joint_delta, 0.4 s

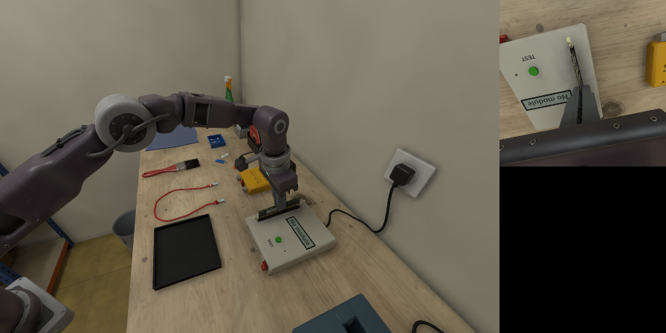R joints 29 58 -5 49 3 64 11, 576 -351 83, 12 -12 -99, 69 72 0, 3. Camera 190 -425 501, 74 32 -60, 40 -92 0

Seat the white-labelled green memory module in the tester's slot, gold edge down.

R500501499509501491498497
